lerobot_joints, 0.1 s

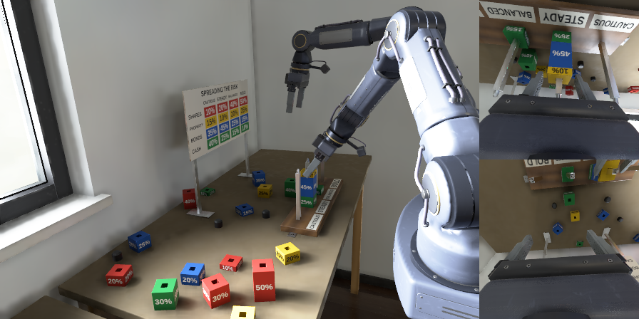R joints 10 30 10 62 -24 79 -7, 578 -331 324, 17 2 -99, -11 99 0, 110. L joints -67 64 -19 82 -39 41 90, 465 -187 144, 57 7 -82, -11 99 0, 63. Torso joints 536. Base. Camera 103 771 493, 53 -80 -29, -84 -53 -6
{"right_j1.pos": 9.8, "right_j2.pos": 29.7, "right_j3.pos": 9.9, "right_j4.pos": 61.6, "right_j5.pos": -23.9, "right_j6.pos": 78.7, "right_j7.pos": -7.4, "right_grip.pos": 100, "left_j1.pos": -66.9, "left_j2.pos": 64.3, "left_j3.pos": -19.0, "left_j4.pos": 82.2, "left_j5.pos": -38.8, "left_j6.pos": 41.3, "left_j7.pos": 89.7, "left_grip.pos": 57, "t1.pos": 535.7, "forward.pos": 0.0, "left.pos": 0.0, "turn_left.pos": 0.0}

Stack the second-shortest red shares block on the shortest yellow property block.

{"right_j1.pos": 9.7, "right_j2.pos": 29.7, "right_j3.pos": 9.9, "right_j4.pos": 61.6, "right_j5.pos": -23.9, "right_j6.pos": 78.7, "right_j7.pos": -7.3, "right_grip.pos": 100, "left_j1.pos": -66.8, "left_j2.pos": 61.7, "left_j3.pos": -18.5, "left_j4.pos": 81.8, "left_j5.pos": -38.3, "left_j6.pos": 43.8, "left_j7.pos": 87.5, "left_grip.pos": 57, "t1.pos": 535.8, "forward.pos": 0.0, "left.pos": 0.0, "turn_left.pos": 0.0}
